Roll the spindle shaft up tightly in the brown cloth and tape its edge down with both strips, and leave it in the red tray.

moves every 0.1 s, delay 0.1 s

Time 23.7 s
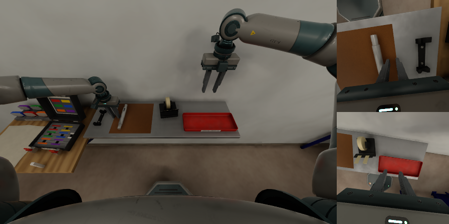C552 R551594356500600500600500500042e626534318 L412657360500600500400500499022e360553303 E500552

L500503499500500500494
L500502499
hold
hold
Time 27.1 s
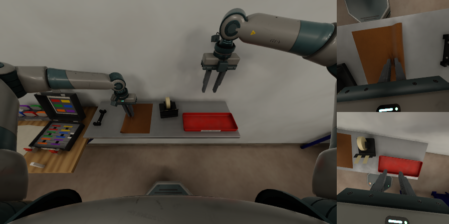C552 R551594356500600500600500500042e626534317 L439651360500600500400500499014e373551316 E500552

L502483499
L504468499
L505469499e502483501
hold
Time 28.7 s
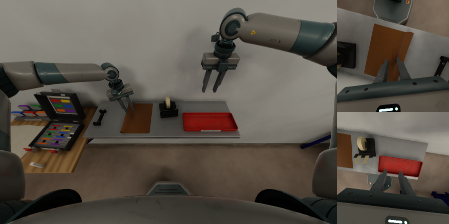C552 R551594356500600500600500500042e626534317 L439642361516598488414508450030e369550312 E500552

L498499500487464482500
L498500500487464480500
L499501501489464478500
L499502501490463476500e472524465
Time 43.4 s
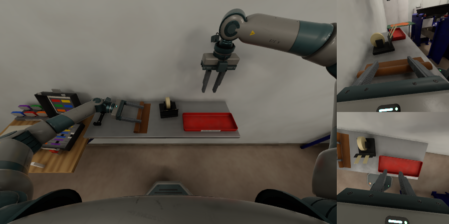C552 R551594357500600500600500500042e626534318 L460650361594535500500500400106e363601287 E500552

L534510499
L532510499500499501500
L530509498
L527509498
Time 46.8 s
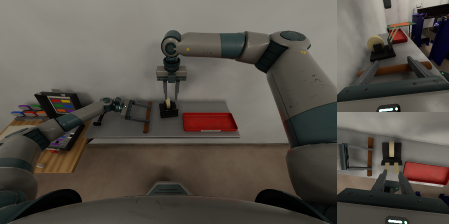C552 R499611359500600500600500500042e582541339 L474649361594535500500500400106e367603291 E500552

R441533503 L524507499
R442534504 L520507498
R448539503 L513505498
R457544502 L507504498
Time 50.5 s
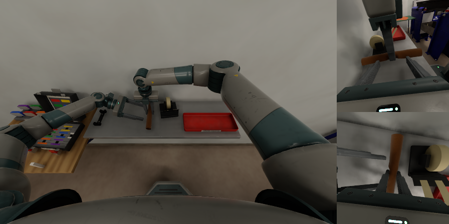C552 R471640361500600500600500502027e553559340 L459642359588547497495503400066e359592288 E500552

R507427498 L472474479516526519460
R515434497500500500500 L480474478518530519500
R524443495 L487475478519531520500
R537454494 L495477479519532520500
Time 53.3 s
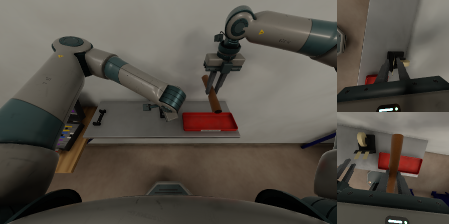C552 R551592350500600500600500501027e628533315 L495621347486583555473444578026e429544339 E500552

L513500500505516506500
L507500499503509503500
Le504497500
L500499499
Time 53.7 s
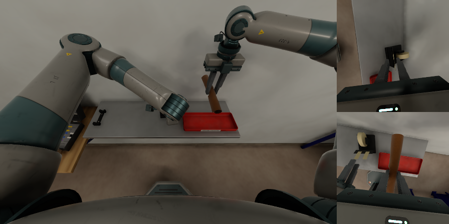C552 R551592350500600500600500501027e628533315 L499622347490579560488439578026e433542340 E500552

hold
hold
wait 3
R497496498 L497499498
L496499498
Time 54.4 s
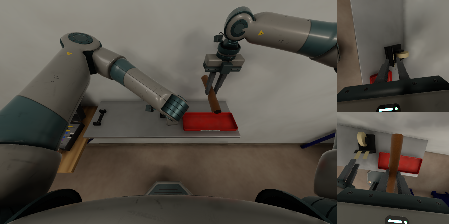C552 R551593350500600500600500501027e628534315 L499622347490579560488439578026e433542340 E500552

hold
hold
hold
hold
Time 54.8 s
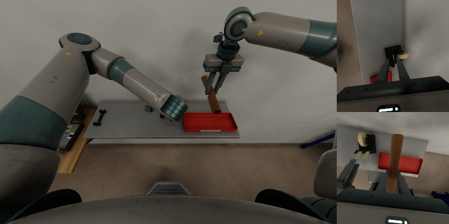C552 R551592350500600500600500501027e628533315 L498622347490579560488439578026e432542340 E500552

L498505504
L496511509500499500500
R498497499 L495516514
L494517514
L496513510
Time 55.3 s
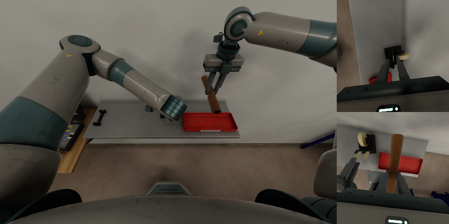C552 R551592350500600500600500501027e628533315 L498626350490579560487439578026e430545340 E500552

L497507505
hold
hold
L499499499
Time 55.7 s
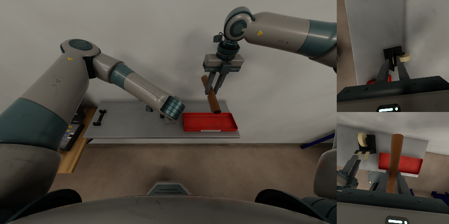C552 R551593350500600500600500501027e628533315 L497629352490579560487439578026e430546340 E500552

L499499499501500499474
hold
hold
L499499498500500500500
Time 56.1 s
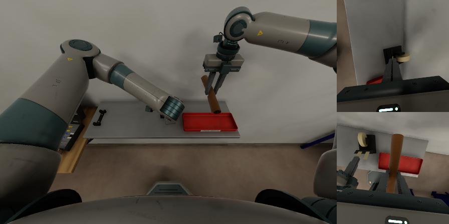C552 R551593350500600500600500501027e628533315 L497629352490579561487439578002e429546340 E500552

L498495502
L497488508
L497476513
L498462514500502500500
L503453512502506499500e484465495
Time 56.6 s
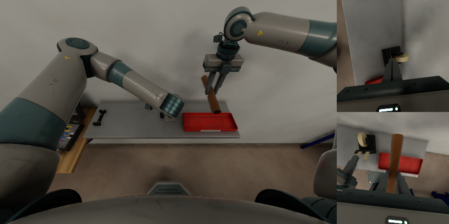C552 R551593350500600500600500501027e628533315 L496625355490579560487439578002e427542339 E500552

L508455509503514498500e479467493
L512464507503520498500e475474492
L515472507503524498500e473480491
L516475506503525497500
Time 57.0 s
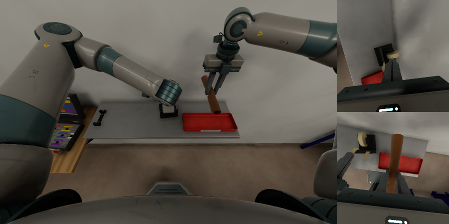C552 R551593350500600501600500501027e628534316 L499612359500578563498437578002e420533337 E500552

L517476505503526497500
L517476503503526497500
L517476503504526497500
L517476502504526496500
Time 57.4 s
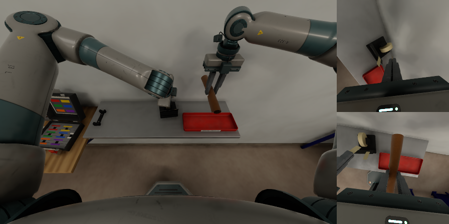C552 R551592350500600500600500501027e628533315 L505605361520576562518435574002e411528333 E500552

L517476502504526496500
L517476502503526496500
L517476502503526497500
L517476502503526497500e478488488
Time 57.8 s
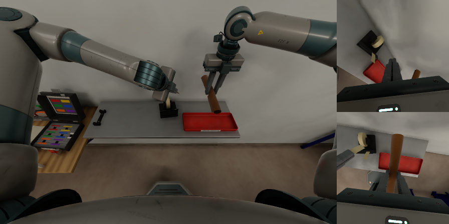C552 R551592350500600500600500501027e628533315 L511597362540573556535431564002e402526330 E500552

L517476501503526497500e480485488
L516476501503526497500e486485489
L516477500503526497500e489484490
L516476500504526496500e494479490
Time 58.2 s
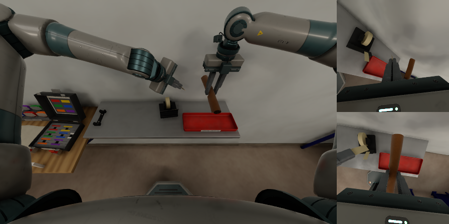C552 R551593350500600500600500501027e628533315 L517591363556570544550429549002e396521326 E500552

L516476500504526496500e499476491
L515476500504525496500e503478493
L514476501504523497500e501496499
L514476501504523497500e497521506
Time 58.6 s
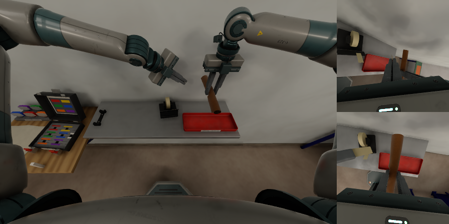C552 R551593350500600500600500501027e628534315 L522584363569566529559425531002e396514323 E500552

L515478500503524497500
L516479498503525496500
L520481497503525495500
L526485496503522493500
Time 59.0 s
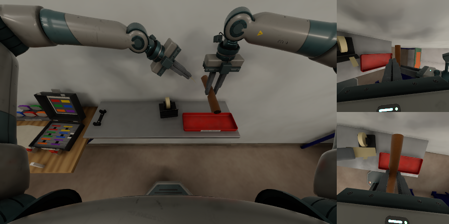C552 R551593350500600500600500501027e628533315 L527577364576564512563423513002e396527327 E500552

L536493496503515489500e522544518
L541499497502508487500e524539516
L535502498501503488500e520531512
L524502498501501491500
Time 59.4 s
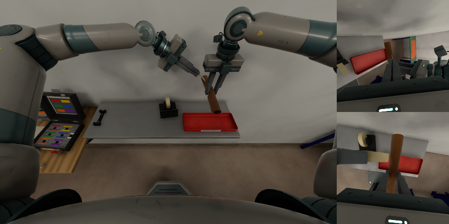C552 R551593350500600500600500501027e628533315 L538575364583555500555417501002e403538332 E500552

hold
hold
hold
hold
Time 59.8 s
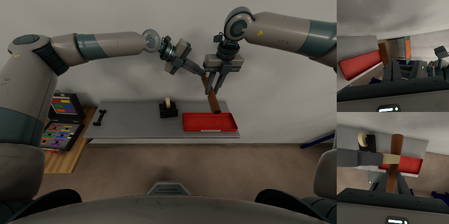C552 R551593350500600500600500501027e628533315 L542576364587550501550413500002e404541333 E500552

hold
hold
R499497498500501499500 L497504499
R500497498 L494509498
L493511498
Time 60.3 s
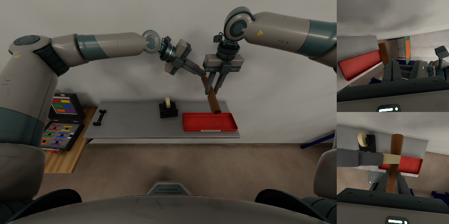C552 R551593350500600500600500501027e628533315 L542577364587550501550413500002e404542333 E500552

R499497498500500501500 L493509498500500499500
R499497498500500508500 L494508498500500496500
R498497498500500515500 L496507498500500493500
R498497498500500520500 L497507498500500490500
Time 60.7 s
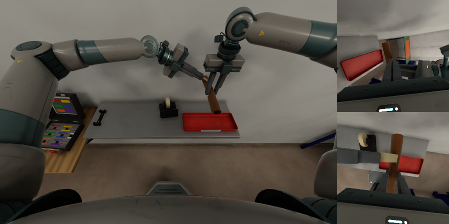C552 R551593350494600500600506501027e631535313 L540580364588547501547412500002e401547332 E500552

R498496498500500522500 L499506498500500489500
R498496499500500523500 L499505498500500488500
R498496499500500524500 L499504499500500488500e494544494
R497496499500500524500 L499504498500500487500e495544493
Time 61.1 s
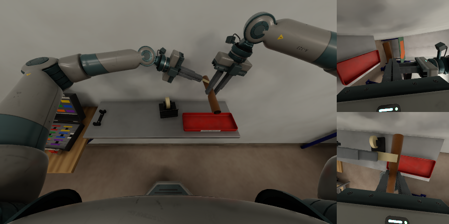C552 R550593350469595499595531501027e641543304 L540582364593536500536407500002e398559331 E500552

R498496499500500524500 L499505499500500488500e496544492
R498496499500501523500 L499506498500500487500
R498495499500501523500 L499508499500499488500
R497495499501501524500 L499510499500499488500
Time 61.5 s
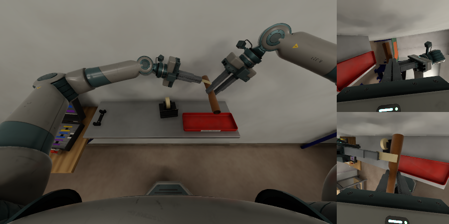C552 R550592350445583499583555500027e649551294 L540585364597524500524403501002e397573328 E500552

R497495499501500524500e515520475 L500512499501499488500
R498496499501500524500e514520475 L502513498500500487500
R499496499500500523500e512520477 L504514498500500487500
R499496499500501523500e509521480 L506513498500500487500
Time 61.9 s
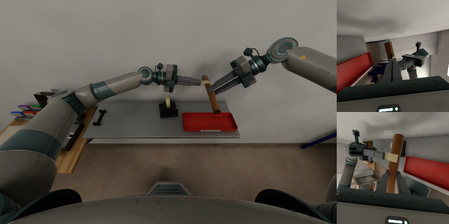C552 R549592350424565499565576500027e654557285 L541589364599511501511401500002e399590324 E500552

R498495499500501524500e507522482 L508512498500500488500e523556480
R498496499500501524500e505523484 L508510498e522544484
R499496499500500523500e503523487 L509507499e520531489
R499496499501500517500 L508505499e515517495
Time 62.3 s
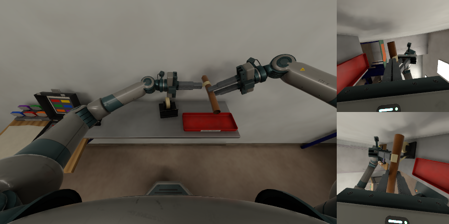C552 R549591350410543499543590500027e657565279 L544593364600501501501400500002e405605318 E500552

R499496499501500510500 L508504499e512509499
Le508505500
R499497499500500502500 L502501498500500500536
R499497498 L500499498
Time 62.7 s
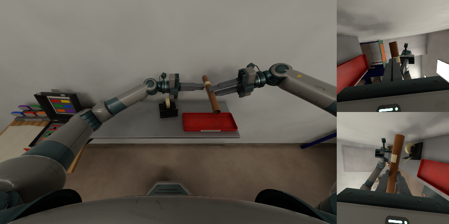C552 R549591350407536499536593500027e657567278 L546594364600500501500400500002e407607318 E500552

L499498498
L499497498
hold
R499497499500500501500
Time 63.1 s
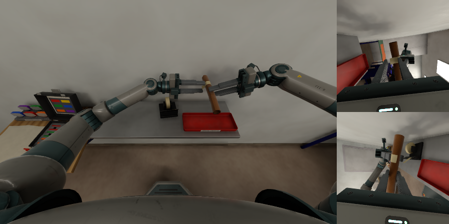C552 R549591350406535499535594500027e657567278 L546594364600500501500400501038e407607318 E500552

hold
hold
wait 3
L500502499501500499500
L501506499
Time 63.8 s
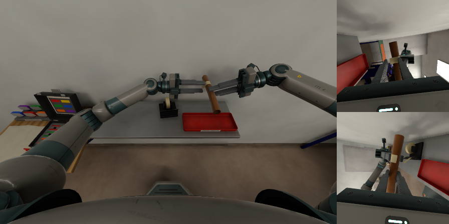C552 R549591350406535499535594500027e657567278 L546594364600500501500400501038e407607318 E500552

L502510498
L502512498
L502512499
L503512499
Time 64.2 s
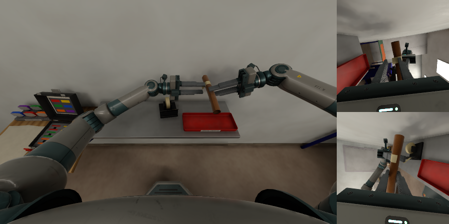C552 R549591350406535499535594500027e657567278 L547597364600500501500400500038e409611316 E500552

L505510499
L508508498e514511496
L512505498e517509498
R498498498 L512503498
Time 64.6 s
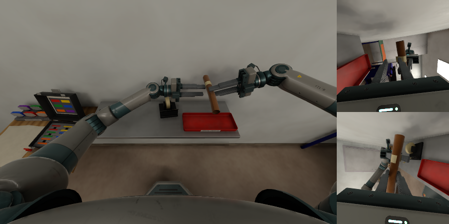C552 R549591350406535500535594500027e657567278 L549601364600499501499400500038e413614315 E500552

R498498498 L494502499500499503500
R498498498500500500500 L475498499500499507500
R497498498500500495500 L469483499500500513500
R497498498501500489500 L476468498500500518500e464424533
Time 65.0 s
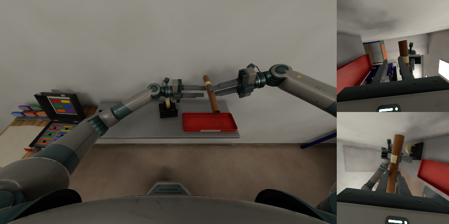C552 R549592350406535499535594500027e656567278 L546602364600504501504400500038e407610316 E500552

R498498498501500484500 L489460498500500521500e476406541
R500498498500500481500 L499464498500500523500e490401540
R501499499500500479500 L506475499500500523500e504408534
R501498499500500478500 L511485499500500523500
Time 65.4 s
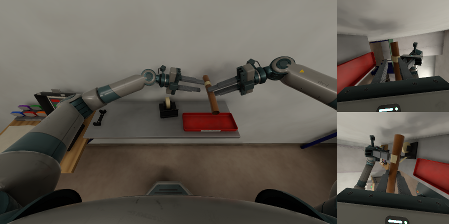C552 R549592350414552499552586500027e656561282 L544591364597526501526403500038e402580329 E500552

R500498499501500479500 L515496499500500523500
R500497499501500481500 L517502499500500522500
R500498499501500485500 L518507499500500521500
R501498499500500489500 L516508499501500520500
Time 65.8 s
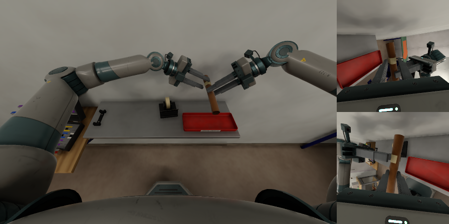C552 R549592350429570500570571501027e653555288 L549589364588548500548412501038e411560336 E500552

R500497499500500493500 L510506499501499514500
R500497499
hold
L498499498500500501500
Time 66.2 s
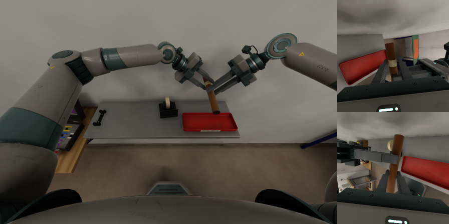C552 R549592350435576500576565501027e651554290 L552592364579561501561421501038e417552338 E500552

hold
L499499498500500500462
hold
hold
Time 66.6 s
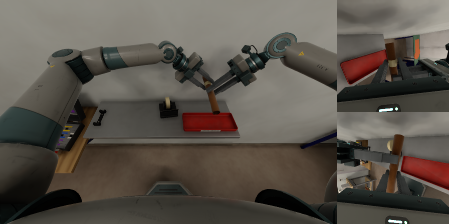C552 R549592350435576500576565501027e652554290 L552592364579561501561421501027e417552338 E500552

hold
L499498498500500500511
hold
hold
